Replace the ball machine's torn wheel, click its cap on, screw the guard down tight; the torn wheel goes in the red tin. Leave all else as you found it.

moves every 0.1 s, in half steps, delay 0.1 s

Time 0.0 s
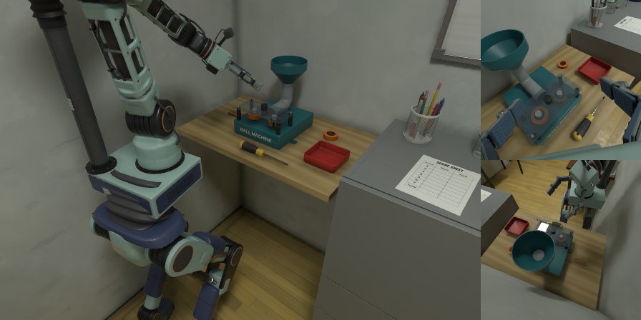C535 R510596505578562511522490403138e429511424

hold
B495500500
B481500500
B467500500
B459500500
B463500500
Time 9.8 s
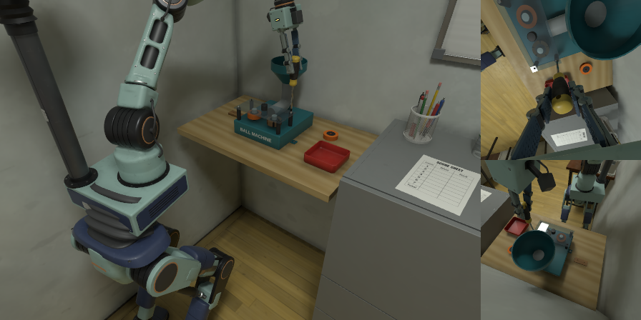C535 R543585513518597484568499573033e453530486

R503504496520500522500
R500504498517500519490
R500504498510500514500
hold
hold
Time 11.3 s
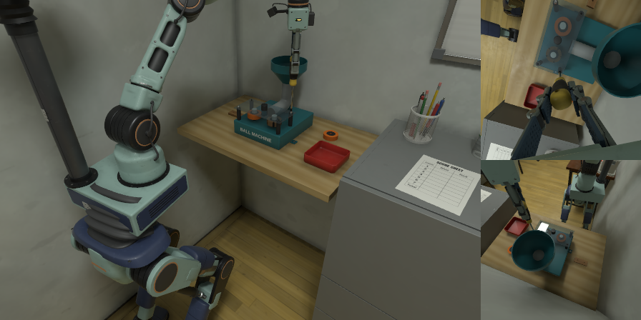C535 R544585513502600500501500600032e464529478

R496506499497412504500
R496506499497414504500
R498506502495416503500
R498506498497414504500
R496506497498414502500
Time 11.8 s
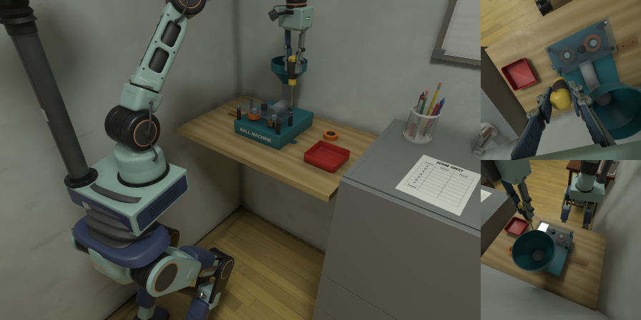C535 R543585514502600499429502571032e464527474

R496506497498416502500
R496506499496414501500
R499506496498414502500
R499506496498414502500
R501506496498414502500
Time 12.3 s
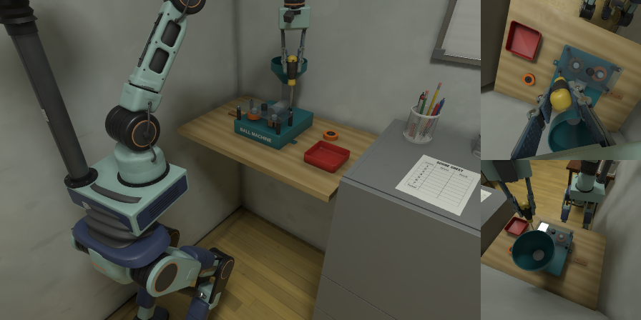C535 R542585513503600499400503499032e464525470

R501508496498414502500
R499508496498416500500
R501506496498414500500
R504506499498414502500
R504506499498414502500
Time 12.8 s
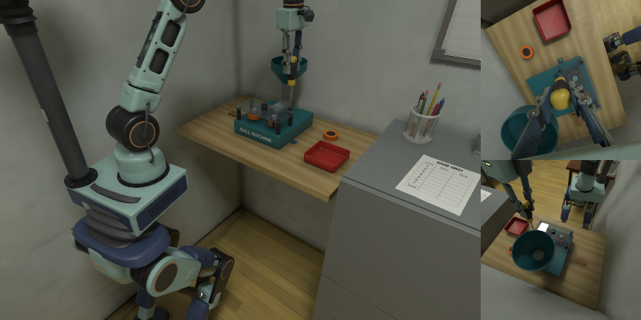C535 R541585512503600500431502428032e465523466

R500508498498414500500
R503506496500422500500
R504506501500454502500
R502506502500482500500
hold
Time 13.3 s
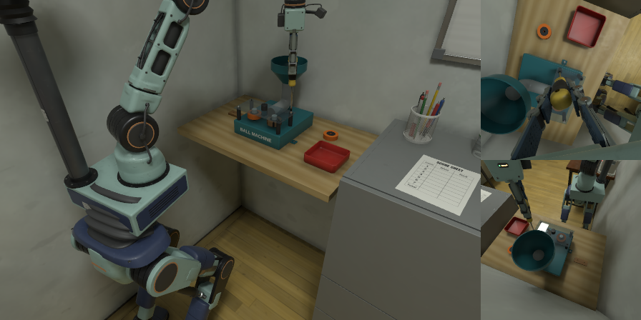C535 R542585512502600500490500400032e467524464

hold
R502490500
R502482500502508500500
R504482503502548500500
R503492507500592500500
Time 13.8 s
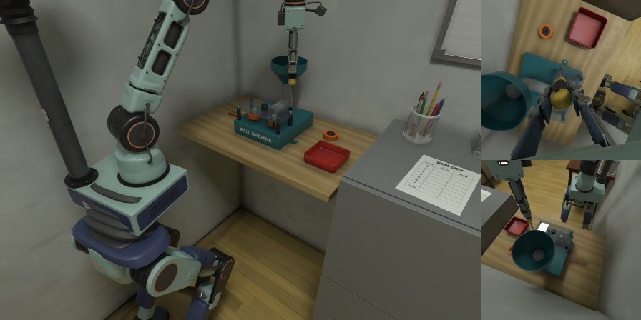C535 R542583512503600500490501400032e467523463

R502500509500614500500
R502502509500616500500
R505500507500616500500
R507500505500616500500
R507500503500616500500
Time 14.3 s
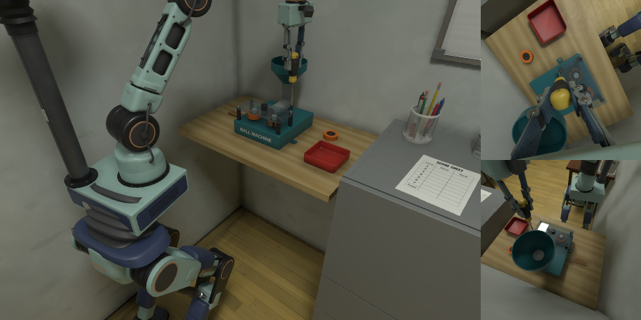C535 R543582514502600498412501453032e468526469

R508500501500616500500
R507500503498616500500
R510500502498616500500
R507500497500616498500
R505500495500616498500
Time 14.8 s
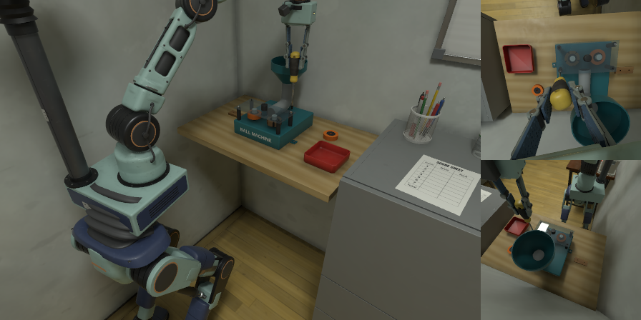C535 R545582515499600497417501556032e471531474

R503498494500616498500e499506514
R507500493500616500500
R506500491500616500500
R502500490500616500500
R496500491500616498500
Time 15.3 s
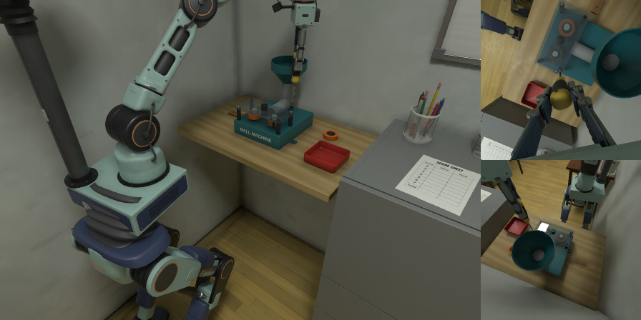C535 R546582513497600499511501599032e471533477

R496498491500616498500
R498498491500618500500
R495500493500616500500
R493500495500616500500e476498518
R491498494500608498500
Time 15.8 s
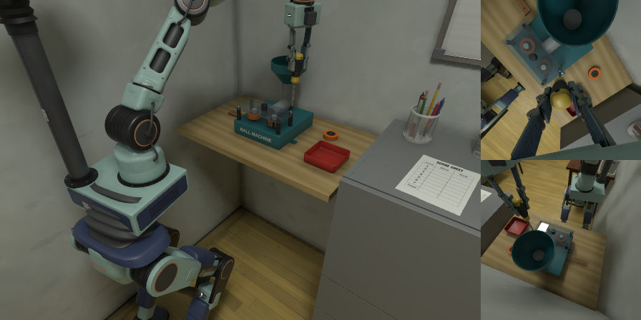C535 R545582511498600502593501536032e466531478

R496500499498568500500
hold
hold
R500500500500500500500
hold
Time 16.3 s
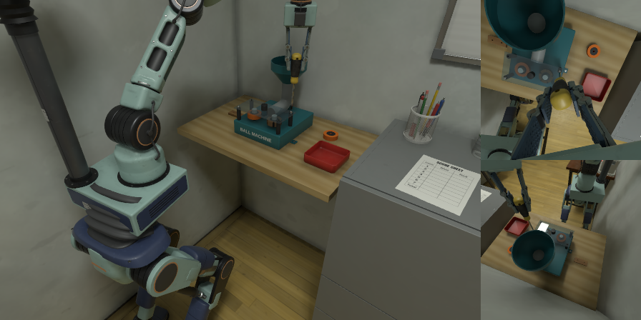C535 R544582510500600502599501485032e463531481

hold
R497506504498500500500
R497512507496500499500
R499516506
R500516502498492500500
R502510502500452500500
